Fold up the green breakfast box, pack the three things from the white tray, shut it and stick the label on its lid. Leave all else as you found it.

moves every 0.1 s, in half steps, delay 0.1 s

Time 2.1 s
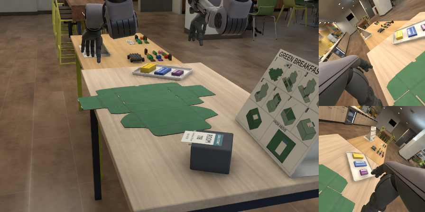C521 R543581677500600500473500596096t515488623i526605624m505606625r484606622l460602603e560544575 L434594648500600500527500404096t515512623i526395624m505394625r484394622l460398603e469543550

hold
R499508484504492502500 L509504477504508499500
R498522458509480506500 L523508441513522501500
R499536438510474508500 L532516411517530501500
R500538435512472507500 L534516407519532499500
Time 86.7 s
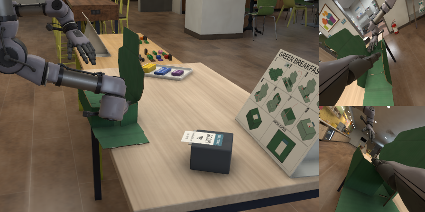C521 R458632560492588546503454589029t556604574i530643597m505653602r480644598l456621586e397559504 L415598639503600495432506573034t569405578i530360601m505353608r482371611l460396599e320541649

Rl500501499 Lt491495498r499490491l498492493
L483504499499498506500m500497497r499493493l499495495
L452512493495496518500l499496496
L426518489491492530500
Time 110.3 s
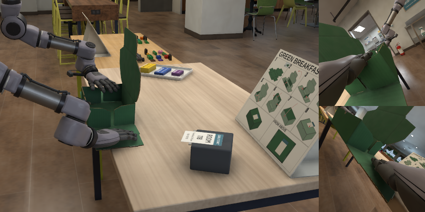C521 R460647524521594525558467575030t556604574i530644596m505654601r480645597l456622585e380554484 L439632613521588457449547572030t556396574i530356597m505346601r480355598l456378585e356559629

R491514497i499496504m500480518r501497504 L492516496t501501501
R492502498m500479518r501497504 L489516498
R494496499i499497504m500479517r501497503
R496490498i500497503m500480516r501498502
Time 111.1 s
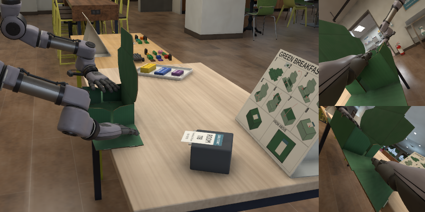C521 R461641524518596523558471576022t556604574i530641599m505641614r480643599l456622585e376553484 L439632614521588457449547572029t555396575i530356597m505346601r480355598l456378585e356559629

R464482478501504504500m500501499 Ll500501501
R428488464504506507500m500513490 Ll500500499
R411494456504506507500m500516486r500500499 Lt503502500l500500498
R411494456504506507500m500512488 Ll500499498
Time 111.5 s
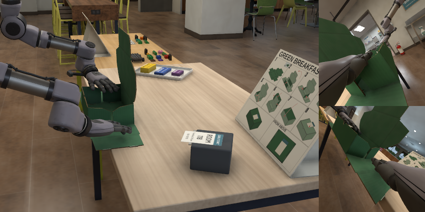C521 R453637520515596523561473574023t556604574i530643597m505640614r480645598l456622585e369549478 L439632614521588457449547572030t556396574i530356597m505346601r480355598l456380588e356559629

R412492458507506507500m500507493r500500499 Lt503502500l500499497
R409494457507506507500m500503497 Lt504502500l500498496
R412510458507504507500 Lt506502501l499497494
R416528460509504506500 Lt506503501l499496493
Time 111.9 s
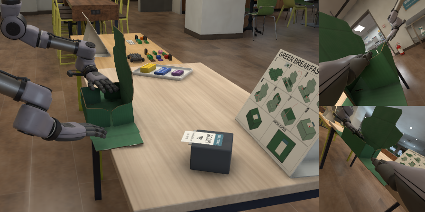C521 R433636511512596527566473570030t556604574i530643597m505654602r480645597l456622585e359538466 L439632613520588457448547572030t556397574i530356597m505346601r480355598l456380589e356559629

R425540463509506506500 Lt504502501l499496492
R438546469509506506500 Lt501501501l499496492
R473562489 Lt500500501l499496492
R511574509 Ll499497494
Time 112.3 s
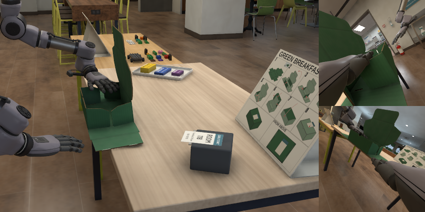C521 R416644503509594532570471565030t556604574i530643597m505653602r480645597l456622585e360535462 L439632614520588457448547572031t560398574i530356597m505346601r480355598l455376582e356559629

R520554516 Lt498500501l500499498
Lt496499501l500501502
Lt496499501l501503506
Lt497499501l501503506
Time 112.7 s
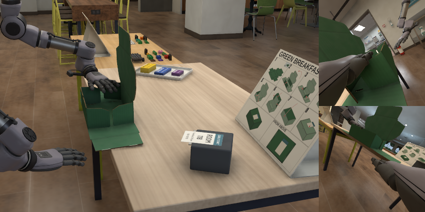C521 R419654505509594533570471565030t556604574i530643597m505653602r480645597l456622585e366543469 L439632613520588457448547572030t557397574i530356597m505346601r480355598l455374577e356559629

Ll501503505
Ll501502504
Lt500501501
R501500497
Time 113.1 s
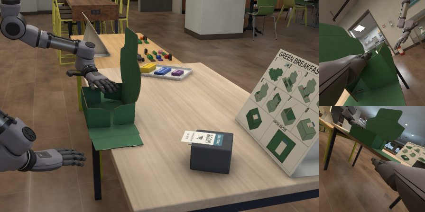C521 R419654505508594533570471565030t556604574i530643597m505653602r480645597l456622585e366543469 L439632613520588457448547572029t554395574i530356597m505346601r480355598l456377584e356559629

Lt501501501
Ll500499499
R498500497
Lt502501500l500501500
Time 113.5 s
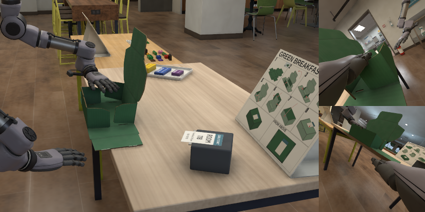C521 R419654505508594533570471565030t556604574i530643597m505653602r480645597l456622585e366543469 L439632614520588457448547572029t554396575i530356597m505346601r480355598l456377585e356559629

L492516496500504500500l500500499
L492516496499510503500t502501500l500501500
L493516493498516504500
L492516491498518504500l500501501
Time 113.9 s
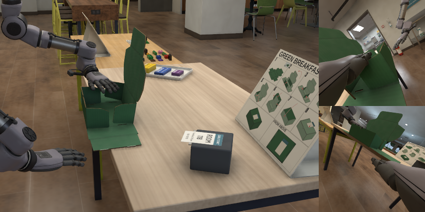C521 R419654504508594533570471565030t556604574i530643597m505653602r480645597l456622585e366543469 L439632613517588457450546573029t553395574i530356597m505346601r480355598l456378584e357559629

L492516491498520504500l500501501
L492516491498520504500l500501501
L492516491496520505500l500501501
L491516489494520506500l500500501
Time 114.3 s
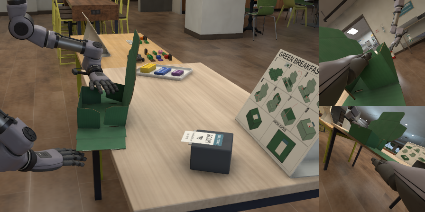C521 R419654505508594533570471565030t556604574i530643597m505653602r480645597l456622585e366543469 L438633613509588454459545579029t554395574i530356597m505346601r480355598l456379586e364559630

L491518489494520506500t503501501
L491518489496520508500
L491516489496516508500t504502500l500499499
Lt503502500
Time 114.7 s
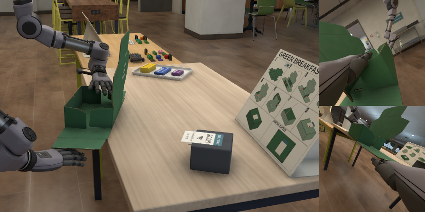C521 R419654505508594533570471565030t556604574i530643597m505653602r480645597l456622585e366543469 L437633612499587451469546583030t557396574i530356597m505346601r480355598l456379586e372558630

L496516491498504504500t501501500
L497518492499504506500l500499499
hold
Lt499499501
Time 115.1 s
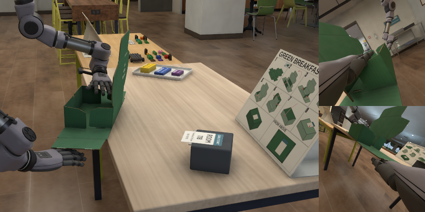C521 R419654505508594533570471565030t556604574i530643597m505653602r480645597l456622585e366543469 L437633612498587451471546584031t559398574i530356597m505346601r480355598l456378585e373558630

R488502493
R459510482
R428514476 Lt501501500
R412510480
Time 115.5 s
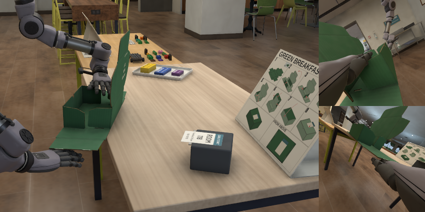C521 R415655504508594533570471565030t556604574i530643597m505653602r480645597l456622585e366543469 L438633612498587451471546584030t556396574i530356597m505346601r480355598l456377585e373558630

R411502492 Lt500501500
R411494504500502500500 Lt500500501
R418484521499508498500 L488516493t503501501
R437470554497516492500
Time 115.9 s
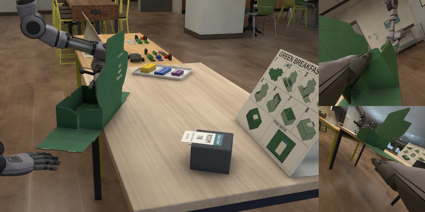C521 R396656502509594532571471565030t556604574i530643597m505653602r480645597l456622585e359540469 L438633611496587451471546584030t555396574i530356597m505346601r480355598l456377585e375558630

R456460575495522489500 Lt499500501
R463456585495526489500 Lt500500501
R470458585496522491500
R484462588496510491500 Lt499500501l500499499
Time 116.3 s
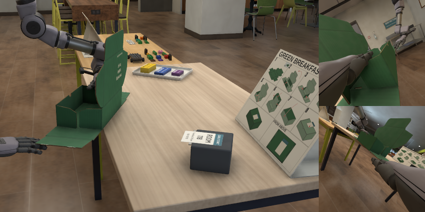C521 R386648517520594527578468554030t556604574i530643597m505653602r480644597l456622585e342533477 L437633611495587451471546584030t558397574i530356597m505346601r480355598l456377585e375558630

R500468587496496491500r500501500 Lt498500501l500501500
R514472589497486492500 Ll500501501
R522474591499478491500r500501499 Lt497499501
R524476587497476492500r500501499
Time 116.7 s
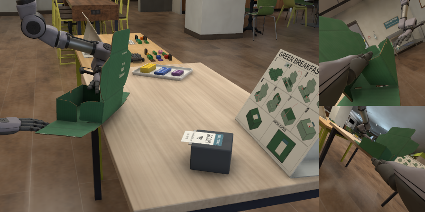C521 R385641537526594524576465555029t556604574i530643597m505653602r480644599l456622585e332530490 L437633611495587451471546584030t556396574i530356597m505346601r480355598l456378585e375558630

R528480568498482494500r500503496l500501499
R538488532498490497500r500501498l500501499 Lt497499501
R542496498499494498500r500501498l500501499
R539500486500492500500 Lt498500501
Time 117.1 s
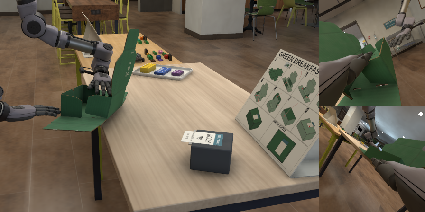C521 R392637552527593526566462565029t556604574i530643597m505653602r480644598l456622585e330531503 L437633611494587450471546584030t557396574i530356597m505346601r480355598l456378585e375558630

R536500486500490500500r500501499 Lt496499501
R533500485500488500500 Lt499500501
R533500485500486500500
R535500484498484501500
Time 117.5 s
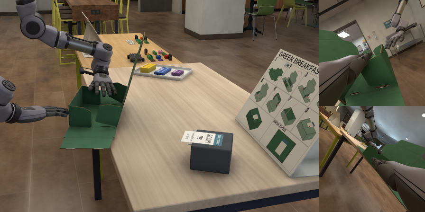C521 R401637548525593528561462570029t556604574i530643597m505653602r480644598l456622585e333534500 L437633610495587451471545584029t554395574i530356597m505346601r480355598l456378585e375558630

R536500486498484501500r500501499 Lt500501501
R534502487500486500500
R534502489500486500500
R534500489500486500500
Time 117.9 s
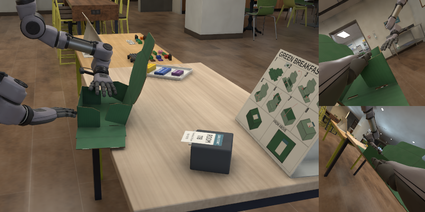C521 R409637545521593531552463577029t556604574i530643597m505653602r480645597l456622585e339538496 L438633610495587451471545584029t553395575i530356597m505346601r480355598l456378585e375558630

R531500492500488500500 Lt502501500
R524500493500490500500 Lt504501500
R521500496501492502500
R521500496500492500500
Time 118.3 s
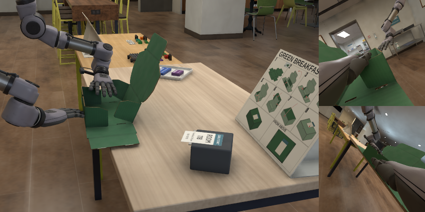C521 R416637543518593533545463581029t556604574i530643597m505653602r480645597l456622585e345542492 L438633610494587451470545584029t553395574i530356597m505346601r480355598l456378585e375558630

R518500495500492500500 Lt503502501
Lt503502501
hold
R496502501
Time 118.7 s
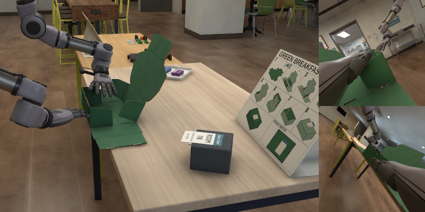C521 R420637542517593534540462583029t556604574i530643597m505653602r480645597l456622585e349544490 L438633610494587451471545584029t555396574i530356597m505346601r480355598l456378585e375558630

hold
hold
R484488484501498502500 L493512504500502493500
R476472468503494505500 L494512506505502489500t501501501
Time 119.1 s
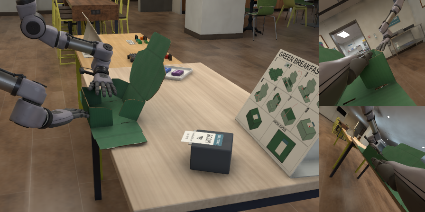C521 R420637542517593534540462583029t556604574i530643597m505653602r480645597l456622585e349544490 L438633610494587451470545584030t556396574i530356597m505346601r480355598l456378585e375558630

R488450465509486511500 L493512504507500488500
R513434477517482518500 L495510503506500487500
R535434491516478521500 L499510506506502487500
R549448508513478520500 L499510506507502488500
